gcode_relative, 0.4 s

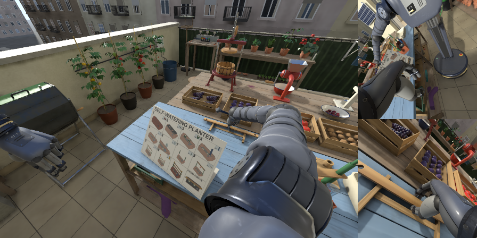R 336 -807 22, -1 0 -100, 26 -97 -1, 20, tips 15 29 124, 24 63 125, 7 64 125, -10 40 63, -21 39 57. L 523 52 315, 0 0 -100, 84 54 0, 31, tips 16 -24 125, 24 -70 126, 6 -70 125, -10 -40 66, -21 -39 59. Base. Head -46 40. Camera 109 -62 685, 53 -55 -65, -72 -69 0

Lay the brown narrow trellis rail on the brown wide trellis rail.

T1 G91 G1 X0.0 Y-0.2 Z3.5 A0.0 B0.0 C0.0 S5.0
T1 M100 (ring) 0.1 -0.1 -4.1
T1 M100 (little) 0.3 0.1 -2.9
T2 G91 G1 X0.0 Y0.0 Z0.0 A0.0 B0.0 C0.0 S31.3
